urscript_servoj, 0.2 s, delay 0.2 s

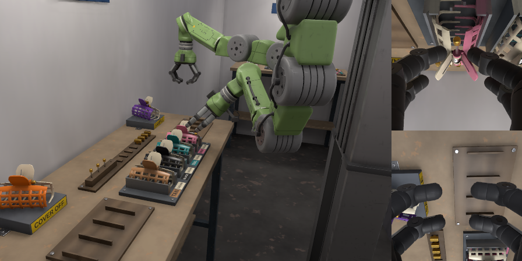R joints 29 11 71 28 126 140 -83, 524 -440 1031, 0 0 -100, -100 0 0, 26, tips 18 -21 131, 18 21 131, -18 20 130, -18 -20 130. L joints -68 -5 23 94 104 113 112, 391 -148 954, 68 0 -74, 1 100 0, 20, tips 18 18 147, 18 -18 147, -18 -40 147, -18 41 147. Torso joints 788. Base. Camera 127 899 1333, 23 -91 -35, -96 -26 4
servoj([0.4995, 0.1847, 1.2342, 0.4865, 2.2004, 2.4470, -1.4455]) # right
rq_move(203) # right
set_thumb([0.018, -0.021, 0.131]) # right
set_index([0.018, 0.021, 0.131]) # right
set_middle([-0.018, 0.020, 0.130]) # right
set_ring([-0.018, -0.020, 0.130]) # right
servoj([-1.1863, -0.0839, 0.4055, 1.6361, 1.8218, 1.9640, 1.9536]) # left
rq_move(214) # left
set_thumb([0.018, 0.018, 0.147]) # left
set_index([0.018, -0.018, 0.147]) # left
set_middle([-0.018, -0.040, 0.147]) # left
set_ring([-0.018, 0.041, 0.147]) # left
set_torso([0.788])
set_base([0.000, 0.000, 0.0000])

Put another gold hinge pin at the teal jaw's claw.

servoj([0.4988, 0.1837, 1.1873, 0.5318, 2.2034, 2.4426, -1.4416]) # right
set_middle([-0.018, 0.021, 0.130]) # right
servoj([-1.0755, -0.1796, 0.5838, 1.7251, 1.7873, 2.2200, 1.4061]) # left
set_index([0.018, -0.019, 0.146]) # left
set_middle([-0.018, -0.041, 0.147]) # left
set_torso([0.796])
set_base([0.000, 0.000, 0.0001])
